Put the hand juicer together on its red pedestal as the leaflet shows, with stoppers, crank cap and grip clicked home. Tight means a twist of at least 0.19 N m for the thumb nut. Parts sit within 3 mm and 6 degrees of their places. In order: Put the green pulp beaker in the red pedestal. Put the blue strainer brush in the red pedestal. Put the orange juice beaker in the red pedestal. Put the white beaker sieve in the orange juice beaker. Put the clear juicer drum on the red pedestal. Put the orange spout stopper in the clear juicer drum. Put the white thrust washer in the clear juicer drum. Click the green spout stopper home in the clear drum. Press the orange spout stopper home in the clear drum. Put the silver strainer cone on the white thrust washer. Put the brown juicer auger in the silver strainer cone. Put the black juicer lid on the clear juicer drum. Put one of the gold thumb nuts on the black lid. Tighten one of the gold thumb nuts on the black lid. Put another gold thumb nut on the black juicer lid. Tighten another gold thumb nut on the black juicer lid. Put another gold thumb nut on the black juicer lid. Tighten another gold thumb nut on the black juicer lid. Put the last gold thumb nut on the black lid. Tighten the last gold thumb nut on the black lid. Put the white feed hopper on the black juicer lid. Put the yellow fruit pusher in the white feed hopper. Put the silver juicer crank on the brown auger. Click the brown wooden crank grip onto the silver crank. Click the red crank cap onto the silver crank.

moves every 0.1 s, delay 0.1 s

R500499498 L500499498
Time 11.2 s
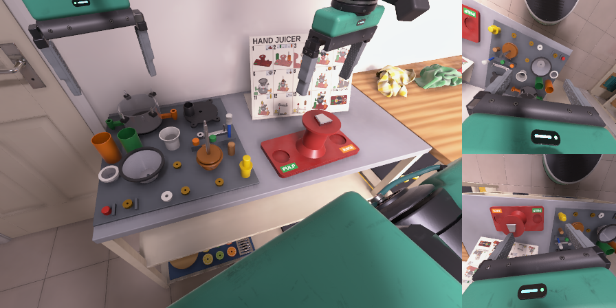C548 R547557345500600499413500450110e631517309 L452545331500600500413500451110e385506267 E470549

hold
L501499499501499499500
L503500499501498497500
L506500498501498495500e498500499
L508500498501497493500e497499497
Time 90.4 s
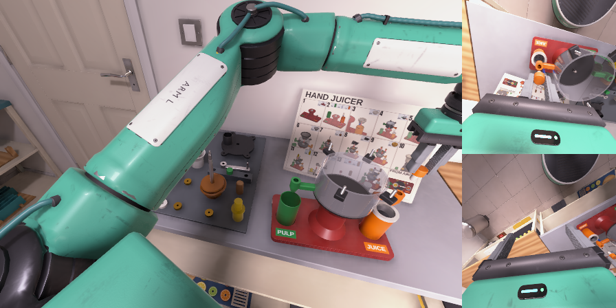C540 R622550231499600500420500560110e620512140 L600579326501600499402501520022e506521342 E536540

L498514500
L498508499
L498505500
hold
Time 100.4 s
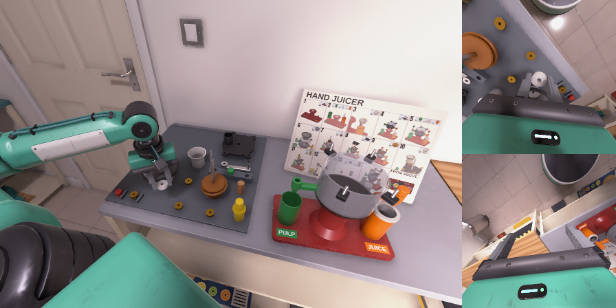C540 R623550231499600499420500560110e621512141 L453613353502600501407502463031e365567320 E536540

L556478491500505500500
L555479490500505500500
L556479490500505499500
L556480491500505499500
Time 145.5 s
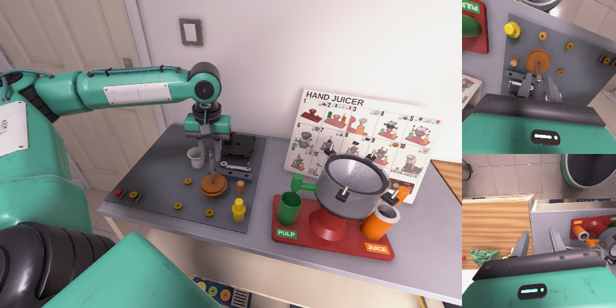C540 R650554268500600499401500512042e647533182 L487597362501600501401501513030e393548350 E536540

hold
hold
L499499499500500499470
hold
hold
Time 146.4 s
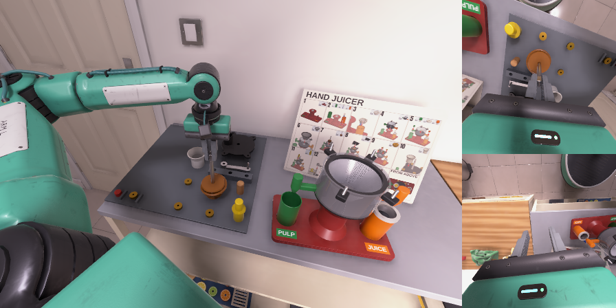C540 R650554268500600499401500512042e647533182 L487598362502600500401502513008e393548350 E536540

hold
L500494500
L499484500500501500500
L499471499500506500500e503489500
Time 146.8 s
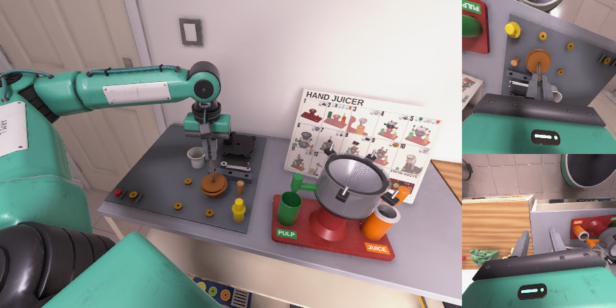C540 R650554268500600499401501512042e647533181 L487596362502600500401502513008e393548350 E536540

L499457499501513500500
L502448498501517500500
L508444496500520500500
L519448493500521500500
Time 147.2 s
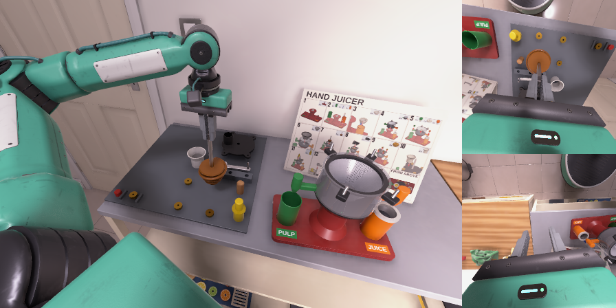C540 R650554268500600499401501512042e647533182 L487577361502600500406502533008e395542350 E536540

L531455489501521500500e533469512
L541463485501521500500
L548469482501521500500
L550474482501521500500
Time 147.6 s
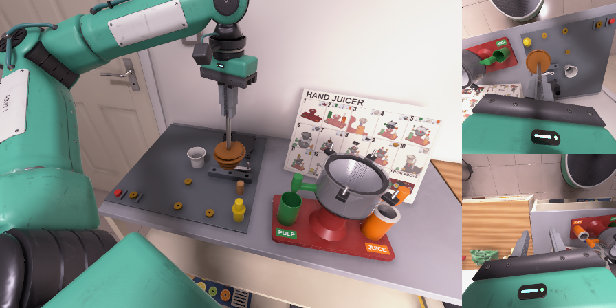C540 R650554268500600499401501512042e647533182 L502558356501600500422501562008e409530355 E536540

L550475482500521500500e552475508
L550475482500521500500e553476505
L549474482501521499500e553479502
L549475482500521499500e554481499
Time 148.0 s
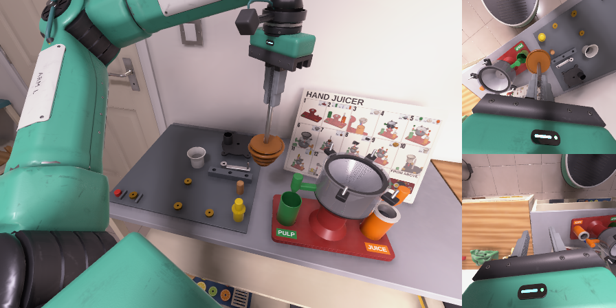C540 R650554268500600499401501512042e646533181 L527546347501600500450501586008e437517358 E536540

L549475482500521500500
L549475483501520500500e552478489
L549474482501520499500e551475483
L549478481500521499500e552483483
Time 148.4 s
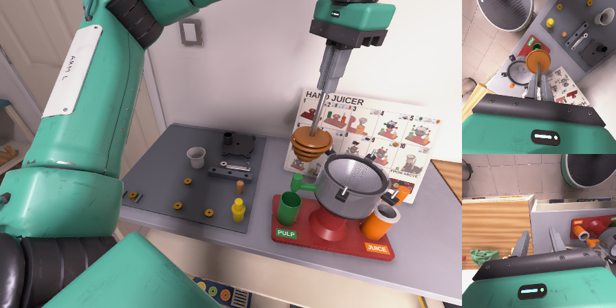C540 R650555268500600499401500512042e646533181 L547537340501600500476501597008e455510355 E536540

L550487482500521500500e554493485
L543505485501520500500e546503491
L531526489501519499500e531514500
L515536495500515499500e516520507
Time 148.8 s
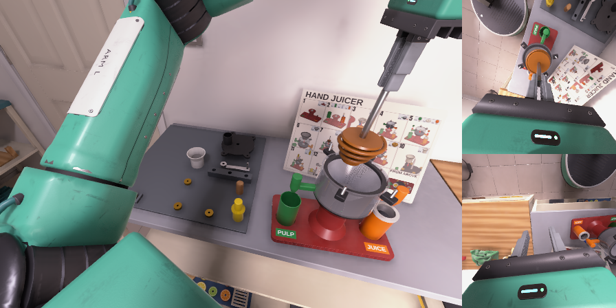C540 R650555268500600499401500512042e646533182 L567536332501600500507500600008e476506349 E536540

L503533499500509500500e506518509
L498523500e502512507
L498514499499501500500e501508504
L498509499
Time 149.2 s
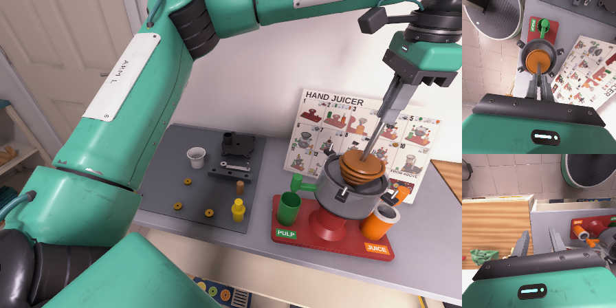C540 R650555268500600499401500512042e646533181 L571549331502600500519500598008e480513352 E536540

L498505500
L498502500
hold
hold
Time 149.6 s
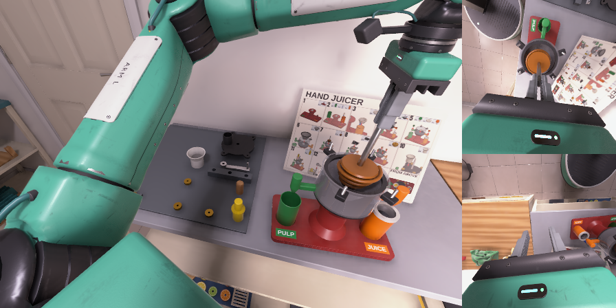C540 R650554268500600499401500512042e646533181 L570551331502600499519500598008e480514353 E536540

hold
hold
hold
L497498500
hold
L498498500
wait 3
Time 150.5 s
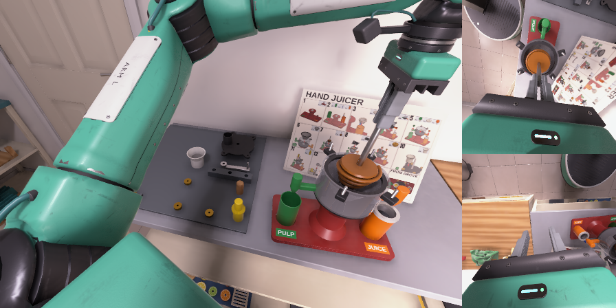C540 R650554268500600499401500512042e646533181 L570551331502600499519500598008e480514353 E536540

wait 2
L498505500501500500500
L498511500
L497511500500499501500
L497508500
